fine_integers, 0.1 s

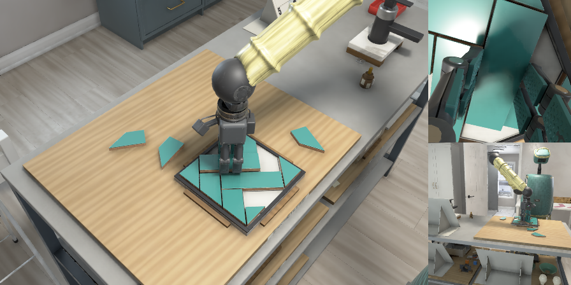R 639 -89 926, -1 -1 -100, 72 -69 0, 46. Base. Camera 244 398 1675, 45 -49 -74, -72 -69 2
63940,-8913,92617,28873,12335,-144,4566,0,0,0

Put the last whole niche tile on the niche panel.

63946,-8837,92390,28870,12340,-132,3565,18,2,0
